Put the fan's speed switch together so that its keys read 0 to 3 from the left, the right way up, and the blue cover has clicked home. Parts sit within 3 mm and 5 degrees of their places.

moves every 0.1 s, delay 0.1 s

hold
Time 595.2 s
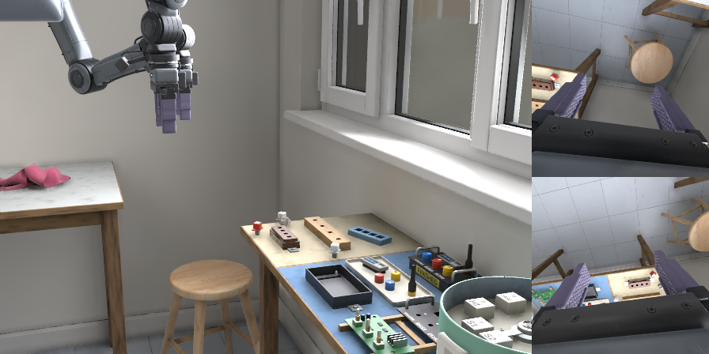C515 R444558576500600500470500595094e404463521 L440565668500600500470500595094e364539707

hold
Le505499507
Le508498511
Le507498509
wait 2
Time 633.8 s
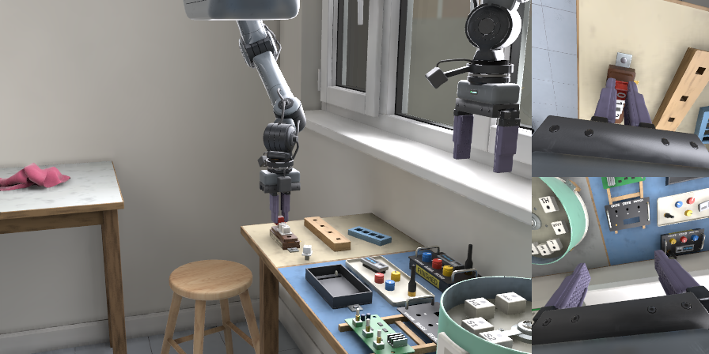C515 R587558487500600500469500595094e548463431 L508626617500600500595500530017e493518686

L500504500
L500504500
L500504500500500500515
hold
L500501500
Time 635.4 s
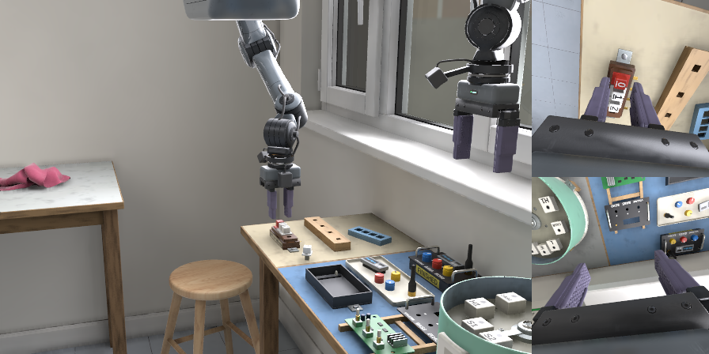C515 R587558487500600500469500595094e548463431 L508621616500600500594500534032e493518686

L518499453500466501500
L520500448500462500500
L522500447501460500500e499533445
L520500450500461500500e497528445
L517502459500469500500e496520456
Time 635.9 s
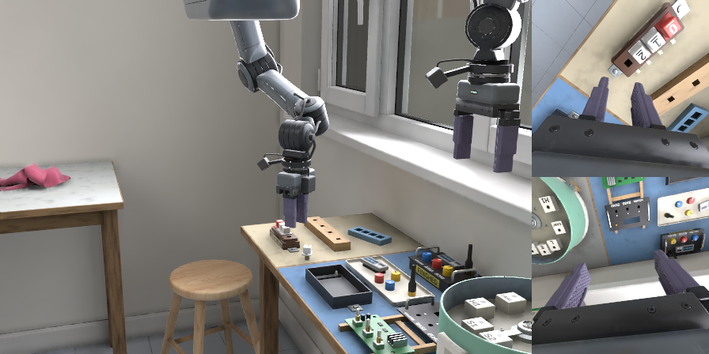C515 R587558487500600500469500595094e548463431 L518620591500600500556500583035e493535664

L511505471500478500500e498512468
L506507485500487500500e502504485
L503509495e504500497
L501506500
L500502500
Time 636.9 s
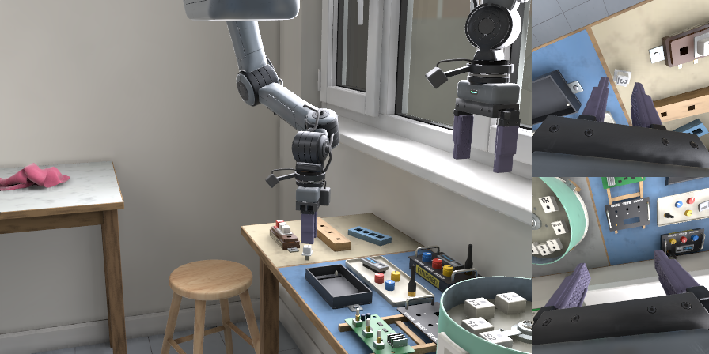C515 R587558487500600500469500595094e548463431 L524624577500600500522500597035e494540650

L501515501
L500512500
L500507500
L500503500
hold
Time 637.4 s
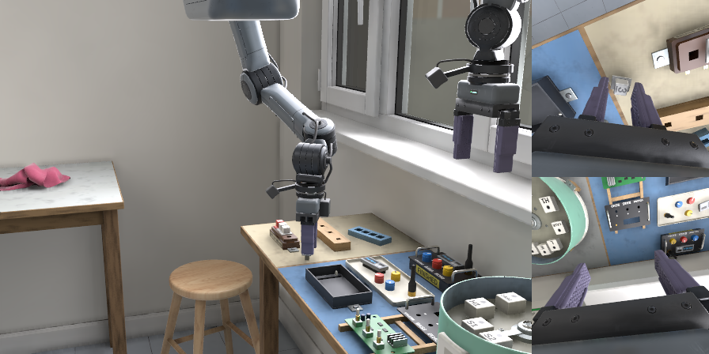C515 R587558487500600500469500595094e548463431 L524631578500600500522500598035e496540650

hold
L500500500500500500476
hold
hold
hold
hold
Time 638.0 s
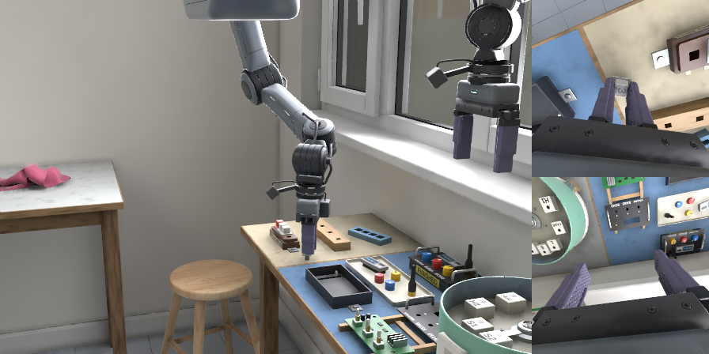C515 R587558487500600500469500595094e548463431 L524631578500600500522500598017e496540650

hold
hold
L500500500500500500490
hold
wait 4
L499495499
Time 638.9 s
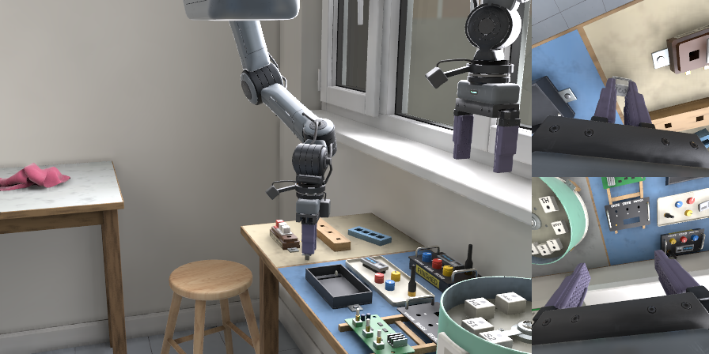C515 R587558487500600500469500595094e548463431 L524631578500600500522500598017e496540650

L499487500
L499474501500501500500e491502500
L499464503500504500500e487504497
L495469511501516500500e490501502
L490480521501528500500e500495514
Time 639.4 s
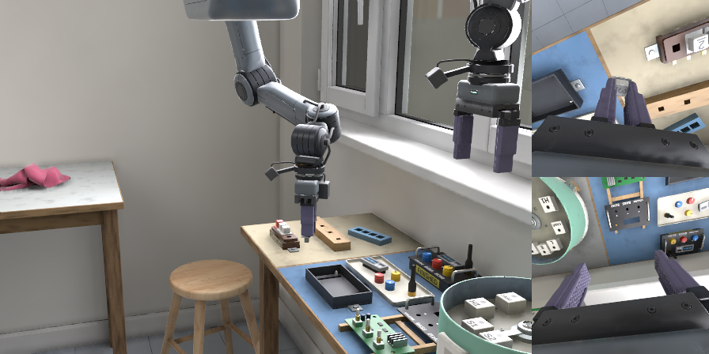C515 R587558487500600500469500595094e548463431 L523618579500600499528501596017e492541650

L488490529501538500500
L485497533500545500500
L484500531500546501500
L485502528500541501500
L491510519500528500500
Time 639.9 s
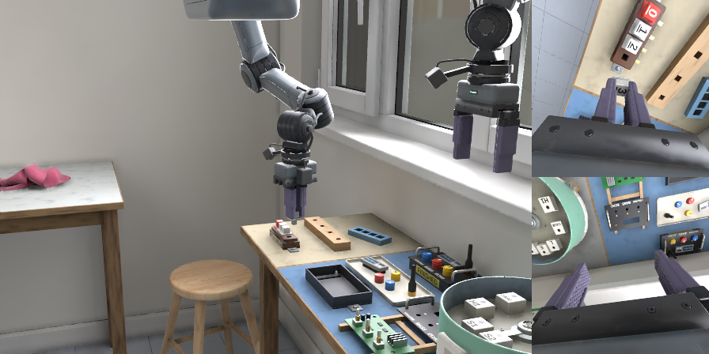C515 R587558487500600500469500595094e548463431 L516615595500600500587500549017e496533666

L495517510500515500500
L498518503
L500514501
L500508500
L500502500
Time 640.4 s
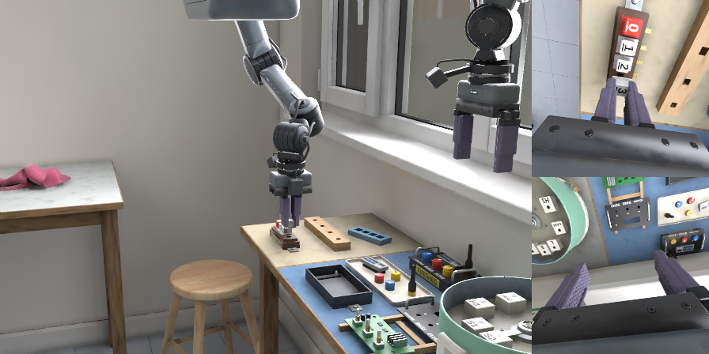C515 R587558487500600500469500595094e548463431 L514622599500600500595500530017e497529672

hold
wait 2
L499501500
L499503500
L499505500
L500505500
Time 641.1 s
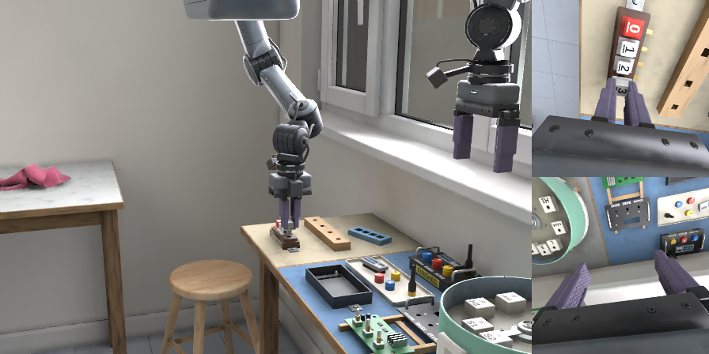C515 R587558487500600500469500595094e548463431 L513624599500600500595500530017e497529672

L500505500
L501505500
L500506500
L500506500
L500505500
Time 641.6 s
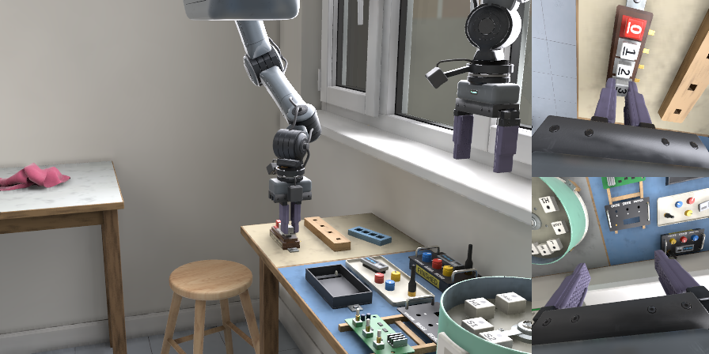C515 R587558487500600500469500595094e548463431 L513627599500600500595500530017e497529671

L500505500500501500515
hold
hold
hold
hold
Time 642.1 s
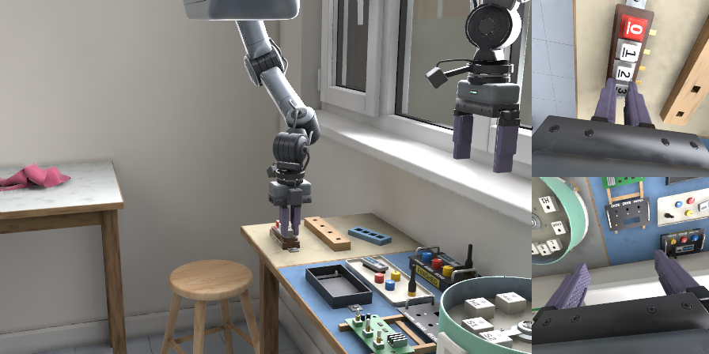C515 R587558487500600500469500595094e548463431 L513628599500600500596500529022e498529671

hold
hold
hold
L500494500500500500540
L501487500500499500540e501497503
L505482501500498500534
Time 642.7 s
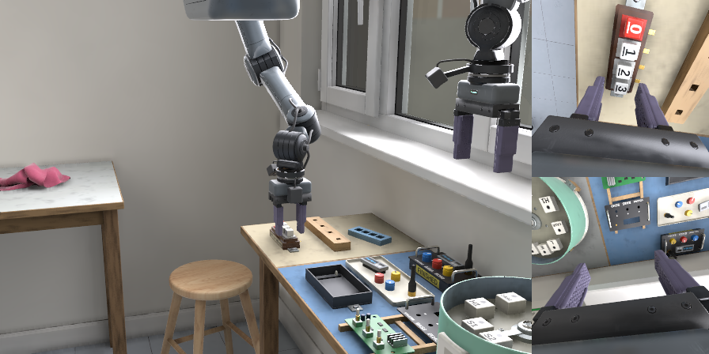C515 R587558487500600500469500595094e548463431 L513626599500600500595500530053e497529671

L513481503500497500500
L530488508500494500500
L547496512500490500500
L557499514500487500500
L560500515500487500500e525496492
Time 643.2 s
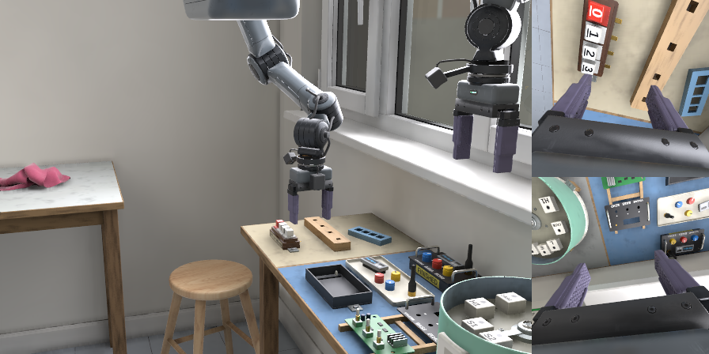C515 R587558487500600500469500595094e548463431 L529620603500600500591500542080e501528671

L560500515500487500500e528495490
L560501515500487500500e526495488
L549509512500489500500e521497486
L536517509500492500500
L519518505500495500500
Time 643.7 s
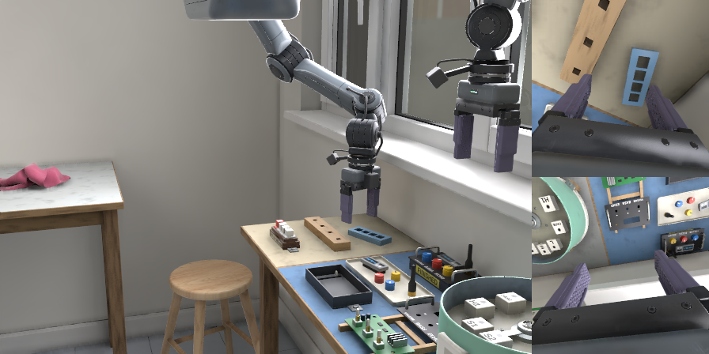C515 R587558487500600500469500595094e548463431 L560623610500600500579501561080e514526665

L507514502
L501508501
hold
L500500500
hold
hold
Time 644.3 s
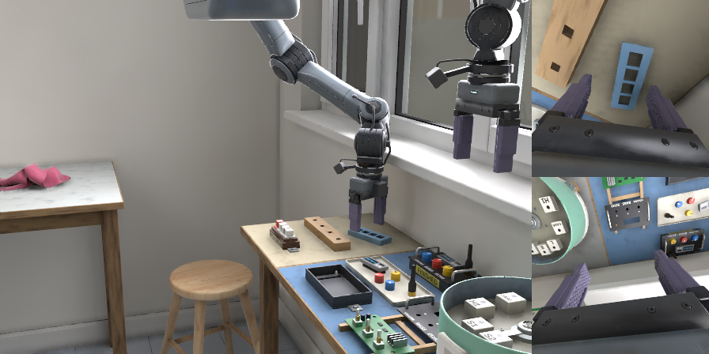C515 R587558487500600500469500595094e548463431 L563628611500600500577501564080e516526662

hold
L500505500
L499510500
L498513500
L499514500
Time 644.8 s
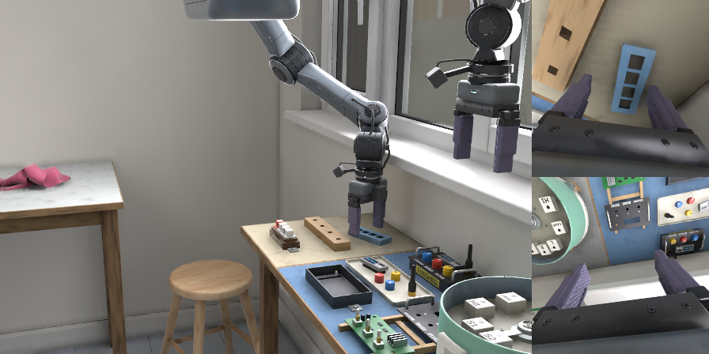C515 R587558487500600500469500595094e548463431 L563631611500600500577501564080e516527661

L500512501
L500508500
L500504500
hold
L500500500
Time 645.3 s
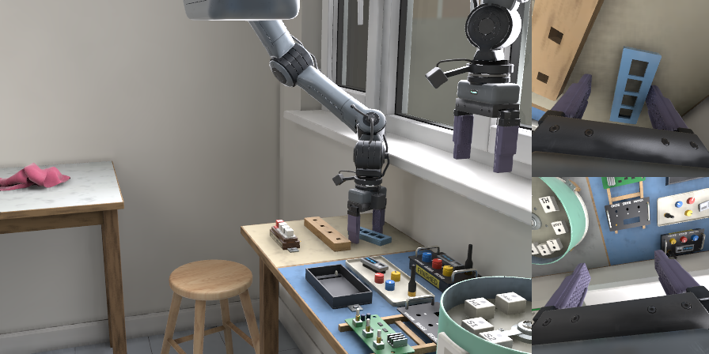C515 R587558487500600500469500595094e548463431 L563636611500600500577501564080e516528658

L500500500500500500460
L500500500500500500460
L500500500500500500460
hold
L500500500500500500461
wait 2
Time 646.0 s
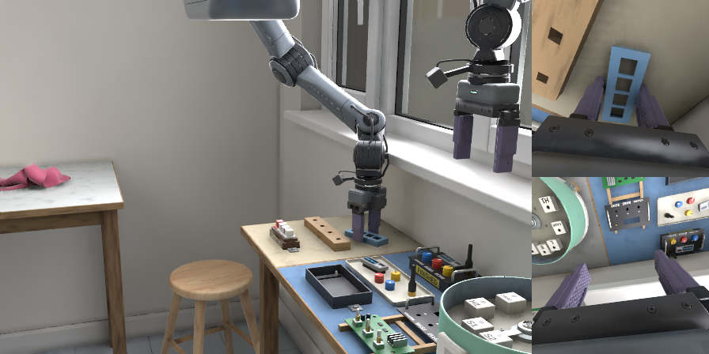C515 R587558487500600500469500595094e548463431 L563636611500600500577501564043e516528658

hold
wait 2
L500495500
L500489500
L499477500
L495467500500501500500
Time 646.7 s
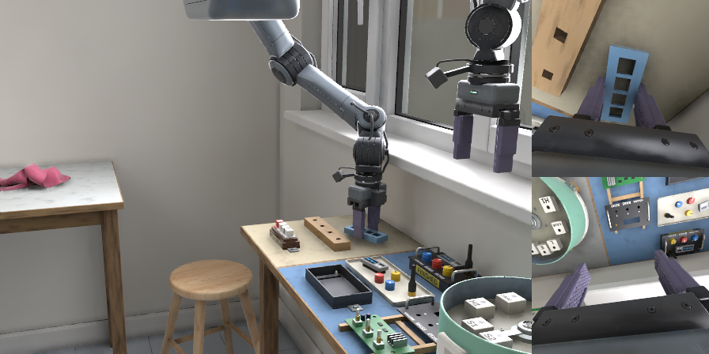C515 R587558487500600500469500595094e548463431 L562632611500600500577501564042e516528660

L482469500500504500500
L466476498500507500500
L452487496500510500500e480498520
L445496496501512501500e477498519
L442500497500512501500e474499517
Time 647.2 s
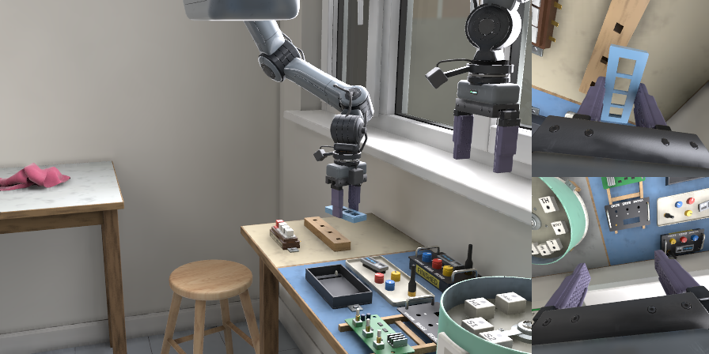C515 R587558487500600500469500595094e548463431 L546619610500600500585500553042e509526670

L441501496500512500500e473499517
L443501496500512500500
L447501496500511500500
L459506497500509500500
L473511499500506500500
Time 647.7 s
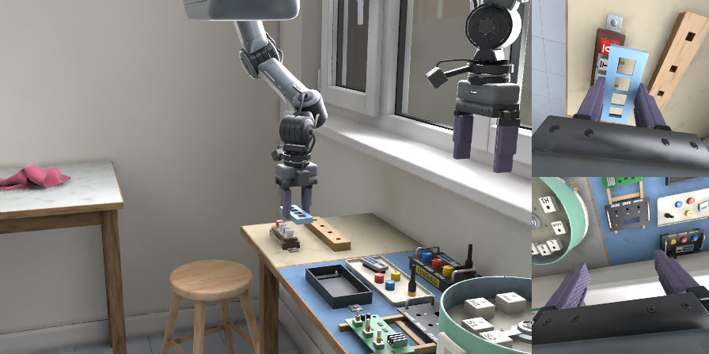C515 R587558487500600500469500595094e548463431 L515620608500600500594500534042e494525679

L488512500
L497511500
L501509499499500500500
L501506499
L500503500
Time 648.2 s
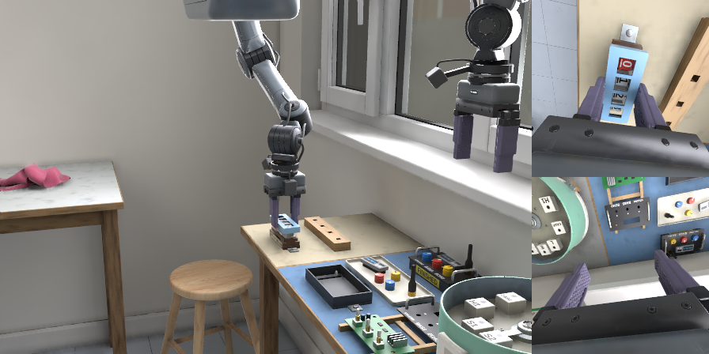C515 R587558487500600500469500595094e548463431 L510626608500600500595500530042e492525679

L500501500
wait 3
L500501500
L500502500500501500500
L500503500
L500504500
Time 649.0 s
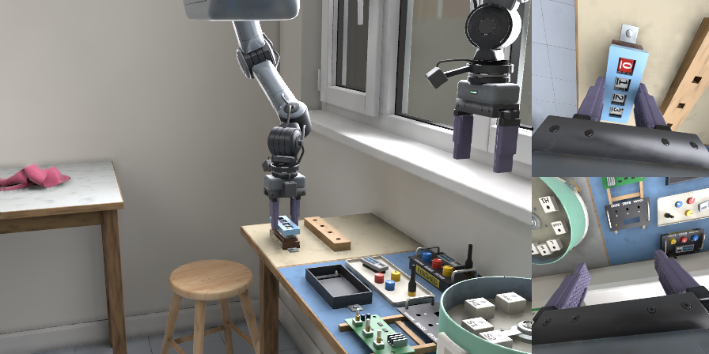C515 R587558487500600500469500595094e548463431 L510627608500600500596500529042e492525679

L500505500
L499506500
L500500500
hold
hold
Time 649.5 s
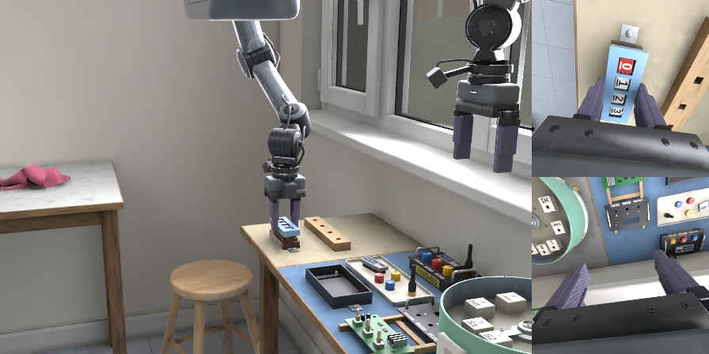C515 R587558487500600500469500595094e548463431 L510627608500600499596500529042e492525679

hold
hold
hold
L499500500
hold
L499501501500499500500
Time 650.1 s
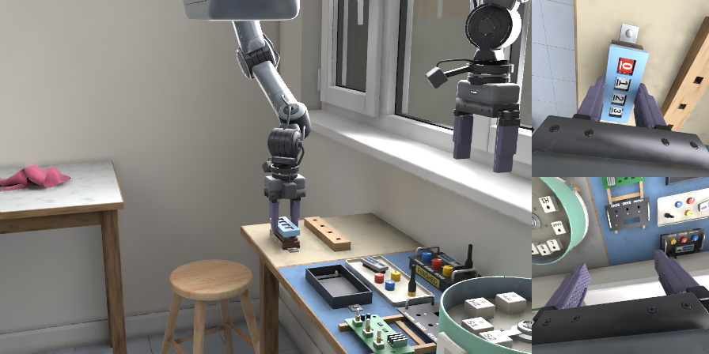C515 R587558487500600500469500595094e548463431 L510627608500600500596500529042e492525679

L500502501
L500503500
L500504500
L500500500500500500500
hold
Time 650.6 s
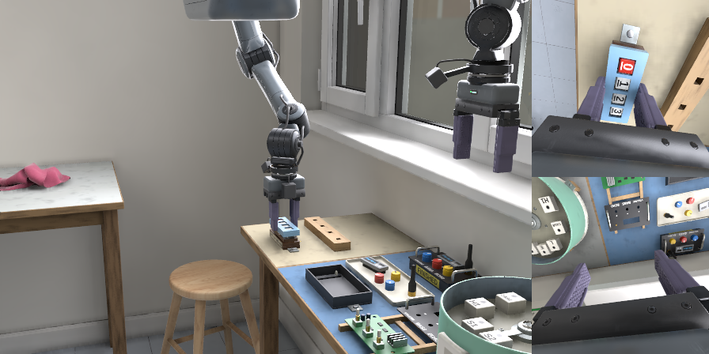C515 R587558487500600500469500595094e548463431 L510627608501600499595500530042e492525679

hold
hold
hold
hold
L500500500501500501500
hold
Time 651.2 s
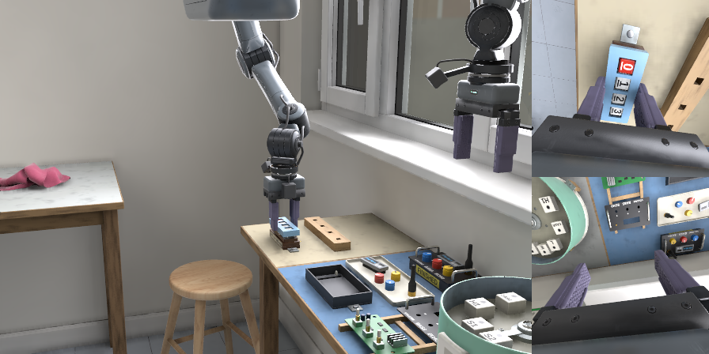C515 R587558487500600500469500595094e548463431 L510627608500600499595500530042e492525679

L501501500501501500500
L501502500501501500500
L500502500
L500502500
L499503500
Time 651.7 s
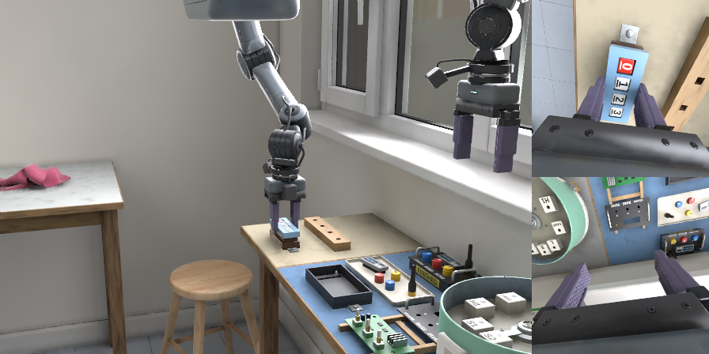C515 R587558487500600500469500595094e548463431 L510628608500600501596500529042e492526678

L500504500
L500504500
L500504500
L500504500
hold
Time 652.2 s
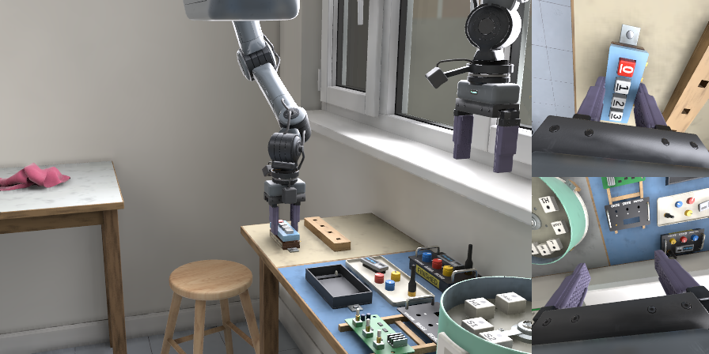C515 R587558487500600500469500595094e548463431 L510630608500600501596500529042e492526678

hold
hold
L500502500
L500504500
L500506500
L500508500
